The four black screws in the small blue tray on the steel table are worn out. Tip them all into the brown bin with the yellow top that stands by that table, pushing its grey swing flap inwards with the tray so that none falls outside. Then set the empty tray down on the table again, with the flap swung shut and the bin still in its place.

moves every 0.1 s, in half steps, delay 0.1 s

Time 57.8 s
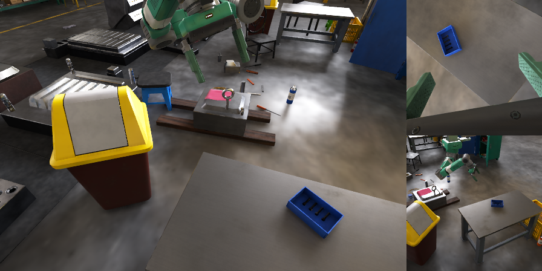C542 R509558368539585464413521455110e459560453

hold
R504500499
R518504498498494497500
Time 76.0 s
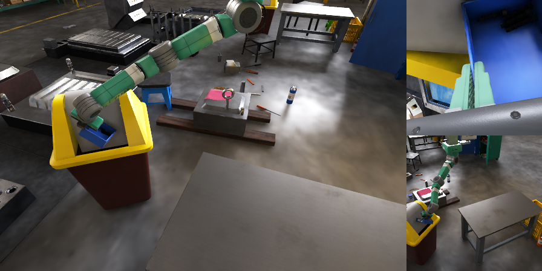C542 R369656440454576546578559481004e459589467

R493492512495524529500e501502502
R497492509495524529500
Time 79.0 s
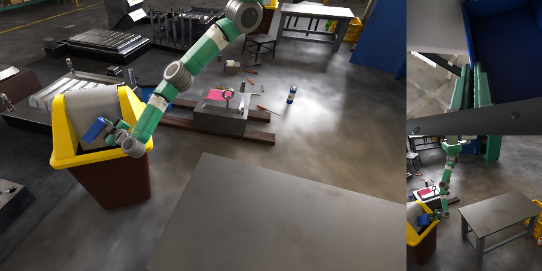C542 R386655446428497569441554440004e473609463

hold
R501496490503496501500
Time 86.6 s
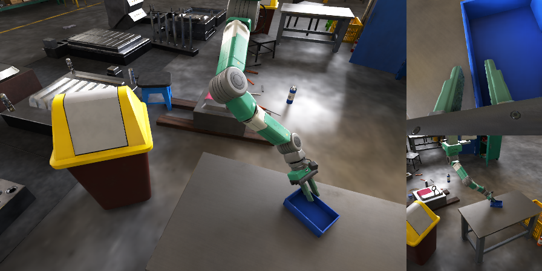C542 R607688366542567438417500444039e519591413

R502500499
hold
R500494500
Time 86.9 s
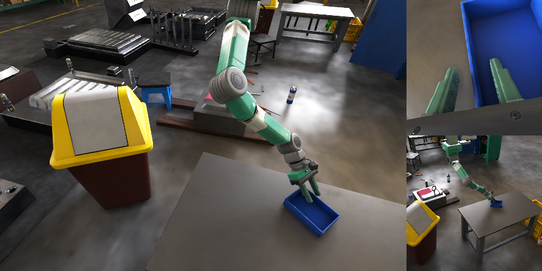C542 R607688366542567438417500444042e519592413

R498482501
R498460504
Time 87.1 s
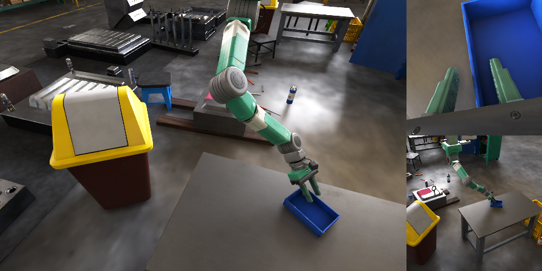C542 R607687366542567438417500444042e518591413

R496436508
R488420515500500500540
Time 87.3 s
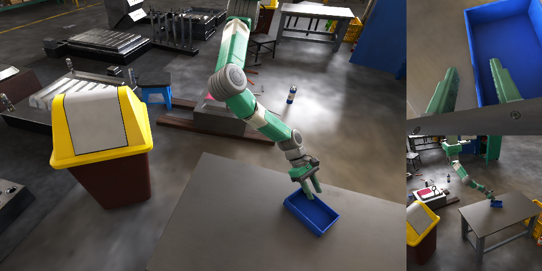C542 R607682367542566438417500444042e517588412

R481414525500500500540
R474414537500500500540
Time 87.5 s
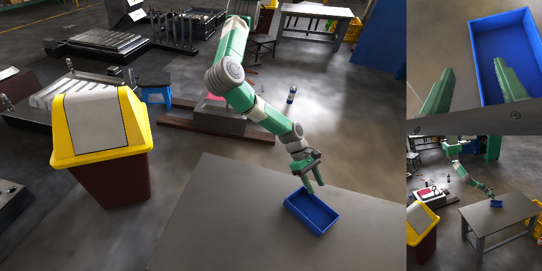C542 R605673369542566438417500444062e514582410

R469418544500500500537
R464426550
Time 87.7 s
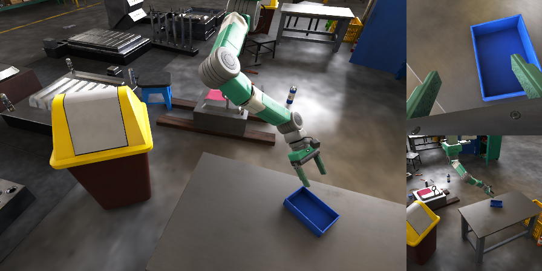C542 R602664373542566438417500444102e510575410

R463436553
R469452547
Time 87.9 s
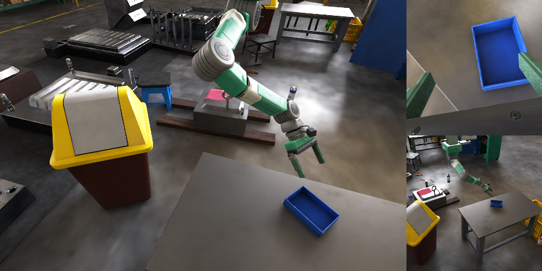C542 R598657379542566438417500444110e505568410

R479468533
R488484518
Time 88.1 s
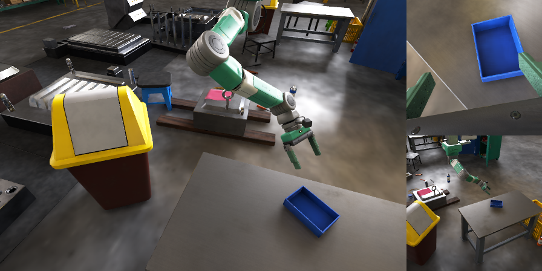C542 R595652384542566438417500444110e501564412

hold
hold
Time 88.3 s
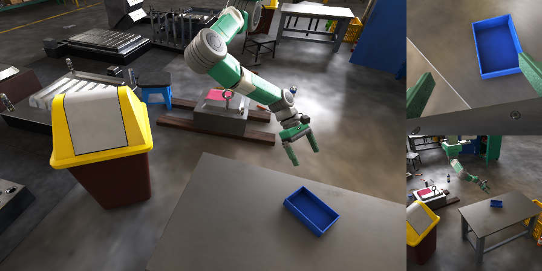C542 R594651385542566438417500444110e499563412

hold
hold
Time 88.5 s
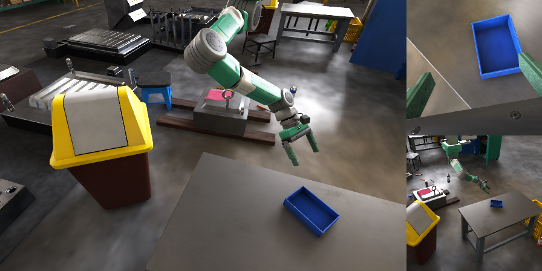C542 R594651385542566438417500444110e499563412

hold
hold
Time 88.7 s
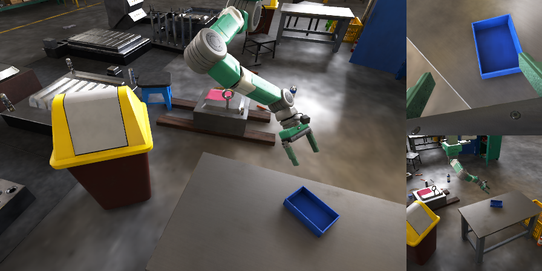C542 R594651385542566438417500444110e499563412

hold
hold
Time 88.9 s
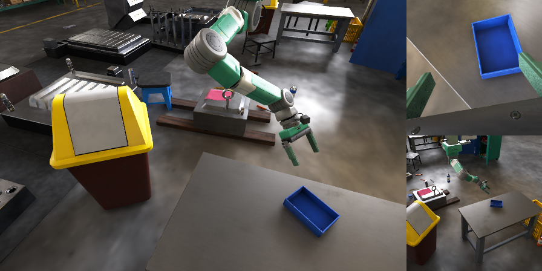C542 R594651385542566438417500444110e499563412

hold
hold
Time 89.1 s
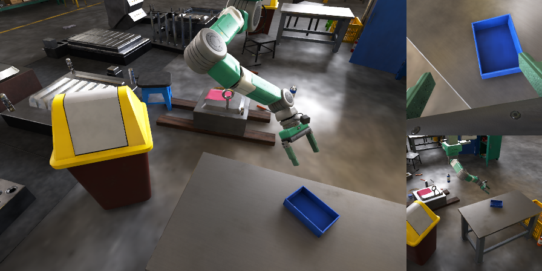C542 R594651385542566438417500444110e499563412

done
